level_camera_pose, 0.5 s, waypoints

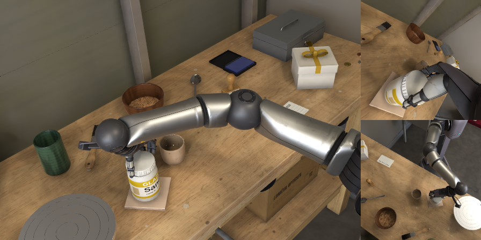R -168 720 714, 0 100 0, 35 0 94, 73, tips 12 -5 105, 18 81 107, 3 80 106, -11 79 102. Camera 1724, -6 64 77, 100 9 0
R458680428500600500535500594073t500500500i500500500m500500500r500500500

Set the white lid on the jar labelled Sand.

R458680428500600500499500600081t501491496i500515494m500513498r500513498
